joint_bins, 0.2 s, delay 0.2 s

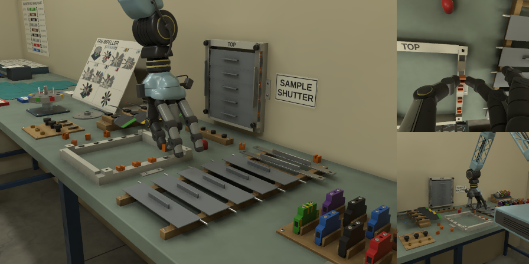R joints -19 30 -8 122 -6 28 96, 595 82 914, 2 -11 -99, 19 -98 12, 8, tips 0 -18 175, 30 94 176, 0 14 177, -30 94 176. Torso joints 522. Camera 214 -790 1225, 46 84 -29, 88 -48 0

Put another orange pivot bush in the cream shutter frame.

129 128 129 128 129 127 127 0 128 128 128 128 128 128 128 128 128 128 128 128 128
